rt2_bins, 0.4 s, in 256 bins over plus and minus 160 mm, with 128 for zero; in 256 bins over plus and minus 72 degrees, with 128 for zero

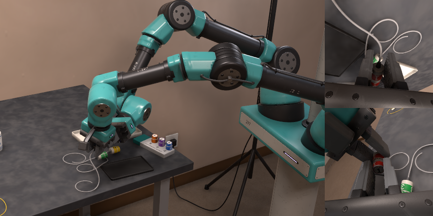R 786 -14 79, 79 58 -22, 50 -80 -33, 18. L 827 16 73, 4 -27 -96, 61 -76 24, 21. Camera 1223 1405 875, -37 -83 -41, -92 38 5

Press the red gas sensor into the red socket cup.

0 134 134 127 128 128 128 255 128 128 128 128 128 128 255
